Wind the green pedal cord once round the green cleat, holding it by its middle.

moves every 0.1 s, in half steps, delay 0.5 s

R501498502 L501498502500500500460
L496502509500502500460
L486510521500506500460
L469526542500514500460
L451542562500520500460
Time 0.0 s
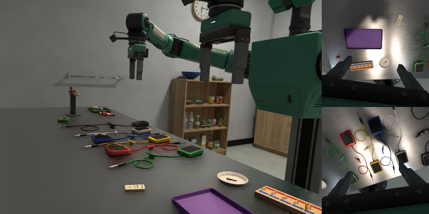C508 R478506497500600500466500594110e517463581 L532504380500600500465500594110e621460351

L440552576500524500500
L434558580500526500500e417512541
L434560580500526502500
L436562581500526502500
L439568578500528500500
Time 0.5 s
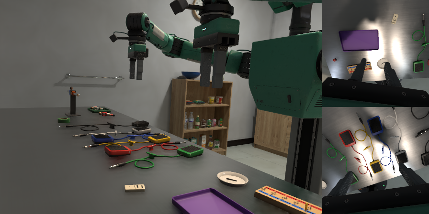C508 R478506497501600500466500594110e517463581 L528508386500600500472500596033e617461352

L440572576500528500500
L443576572500526502500e428538558
L446580569500526502500e433542560
L452580560500524502500e442544558
L463578548501522502500e450546551
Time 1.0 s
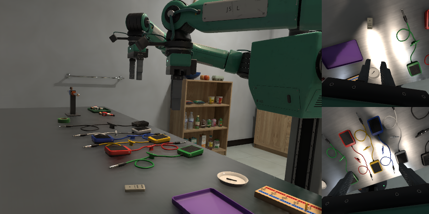C508 R478506497501600500466500594110e517463581 L511524407500600500495500600024e596466363

L476562531500516502500
L487540517500510502500
R504498499 L494520509
hold
L502498500500500500500
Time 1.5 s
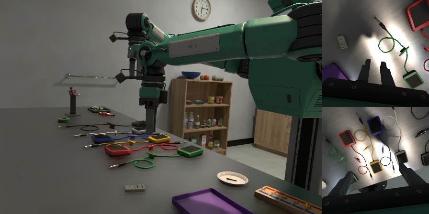C508 R478506497501600500466500594110e517463581 L496545425501600500519500598024e578476378

hold
L502498499
hold
hold
L505496497
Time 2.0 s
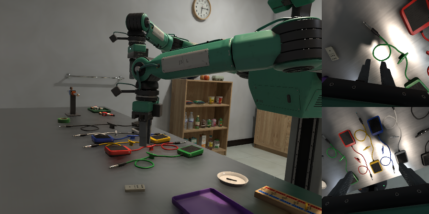C508 R478506497501600500466500594110e517463581 L493553429500600500525500597024e574482383

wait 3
L499520498500502500500
L497542495500504500500
L497562495500504500500
L497564495500504500500
L499552498e492526515
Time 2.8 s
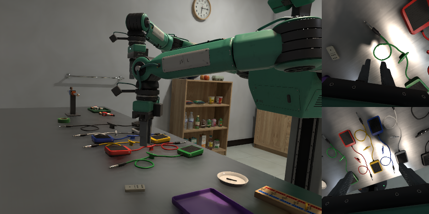C508 R478506497501600500466500594110e517463581 L493553428500600500525500597024e574481383

L500532498e493516511
L502512500
hold
hold
hold
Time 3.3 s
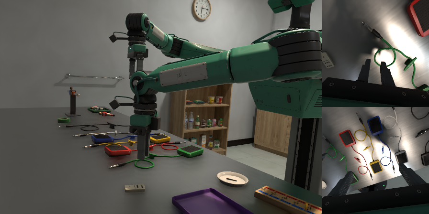C508 R478506497501600500466500594110e517463581 L492564427501600500528500596024e573488385

hold
hold
hold
hold
L503498503
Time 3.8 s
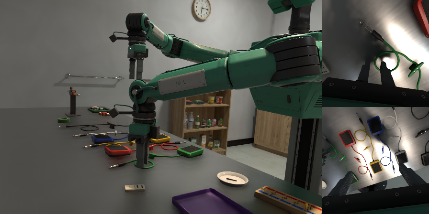C508 R478506497501600500466500594110e517463581 L492569427500600500528500596024e573490385

hold
L502498500
hold
L502500500
L502506500
L502508500
L502508499
L502508499
L502510499
L502498500
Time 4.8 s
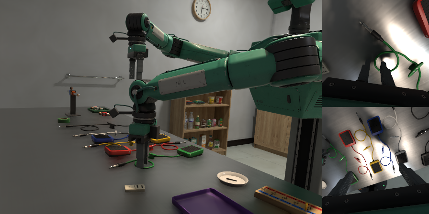C508 R478506497501600500466500594110e517463581 L492569427500600500528500596024e573490385

hold
hold
hold
hold
hold
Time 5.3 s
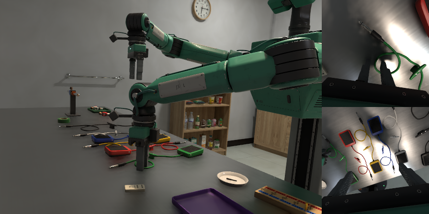C508 R478506497501600500466500594110e517463581 L492571427500600500528500596024e573491386

L502498500500500500476
hold
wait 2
L502496499
hold
hold
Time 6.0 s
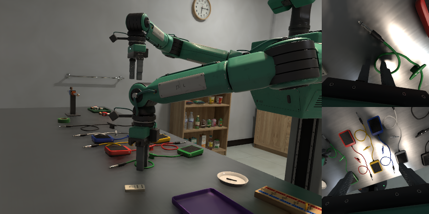C508 R478506497501600500466500594110e517463581 L492571427500600500528500596021e573491386

L504496501502500500500
L507484506513496499500
L509472513524490496500
L516470518528470486500
L523478524524450477500
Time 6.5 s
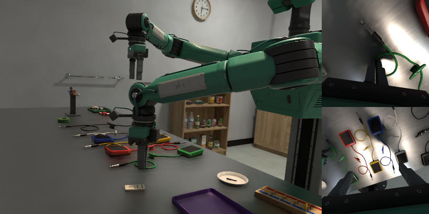C508 R478506497501600500466500594110e517463581 L492571427500600500528500596004e573491386

L523486524518438468500
L519492521516432461500e487514519
L516494517518430459500
L517494515519432464500
L522496518519432472500
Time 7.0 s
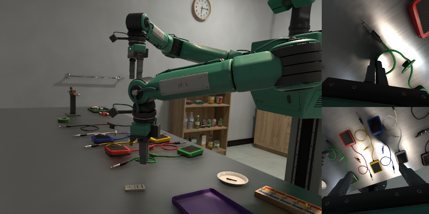C508 R478506497501600500466500594110e517463581 L494566429504599513518486597004e575492383

L528500521517430480500e539524458
L534504527516432487500e553518445
L539510533512434495500e556508442
L536510538505434497500e554502448
L527504540500432498500e541492461
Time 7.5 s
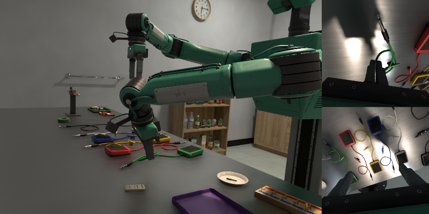C508 R478506497501600500466500594110e517463581 L498564435520590538453475585004e575497384

L518502542499430496500e522480477
L509500548499434496500e502468492
L491498562498454493500
L472498571494478490500
L450498558491502485500
